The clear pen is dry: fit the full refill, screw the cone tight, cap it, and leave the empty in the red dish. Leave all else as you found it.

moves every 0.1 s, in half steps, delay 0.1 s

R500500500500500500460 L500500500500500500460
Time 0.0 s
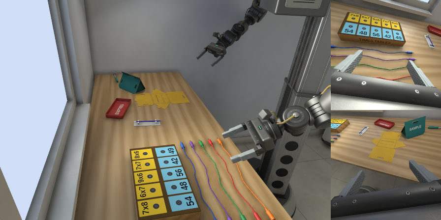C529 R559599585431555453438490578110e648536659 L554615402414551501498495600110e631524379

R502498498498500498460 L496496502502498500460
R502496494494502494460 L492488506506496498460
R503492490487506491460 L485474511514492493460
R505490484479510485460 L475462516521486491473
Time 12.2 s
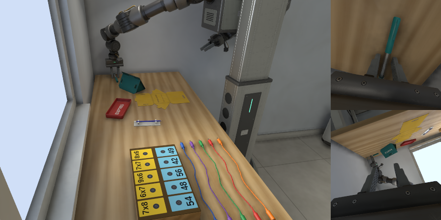C529 R561592626419545462534483407040e676578659 L418642618500600500406500466028e450545574

hold
hold
hold
hold
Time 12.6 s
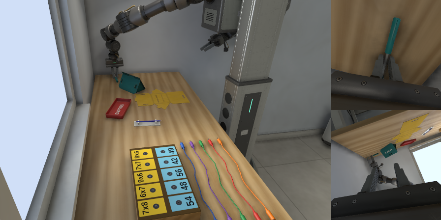C529 R561592626419545462534483407040e676578659 L418642618500600500406500466014e450545574

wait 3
L500490500
L500478500
L501460498
L499444493
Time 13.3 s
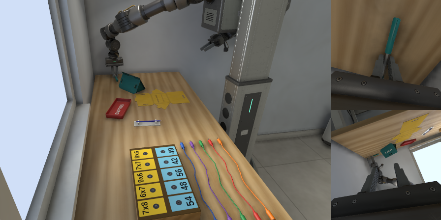C529 R561592626419545462534483407040e676578659 L418639618500600500406500466013e449543572

L496430478
L494426463
L492426455e477446445
L492432455e479442449
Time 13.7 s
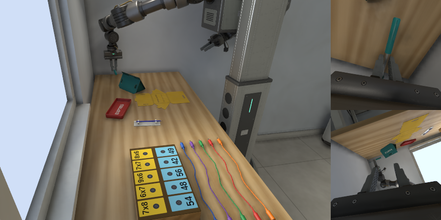C529 R561592626419545462534483407040e676578659 L417624612499600500406500466013e444533561

L496450464e486456461
L498470478e493476478
L498486490e497486489
hold
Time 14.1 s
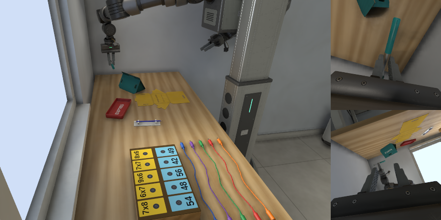C529 R561592626419545462534483407040e676578659 L416614606500600500406500466013e442526555

hold
hold
B499500501
B494500507
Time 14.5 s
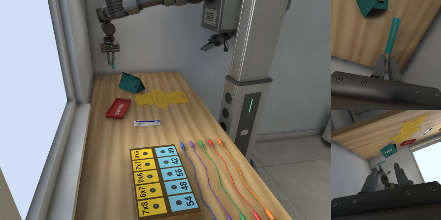C529 R561592626419545462534483407040e676578659 L416614605500600500406500466013e442526555

B485500519
L500498496 B475499533
R500498491 L500496491 B465499546
L500496488 B457498555
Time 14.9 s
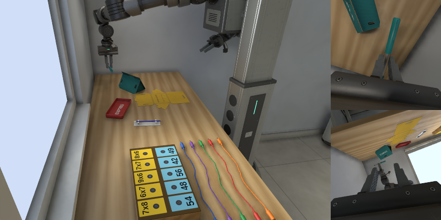C529 R559592613423545455542483411040e671578656 L417615579500600500409500458013e447526531

B450497564
B446497570
L504498498 B444496571
B444496572
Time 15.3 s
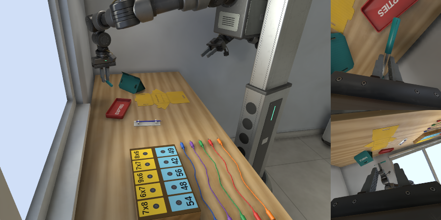C529 R560592582434545440560483422040e660578648 L428615519500600500420500440013e468526479

L501498499 B446496570
B451497563
B457498555
B464498546
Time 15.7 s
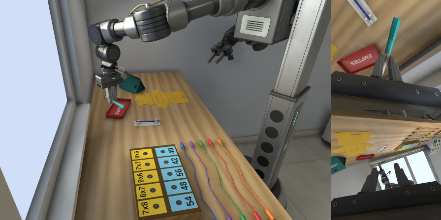C529 R568591553447545428574483435040e652578639 L451614466500600501433500425013e497526434

L498500508 B473499535
B484499521
B493499509
R497502506 L495502507 B499500507
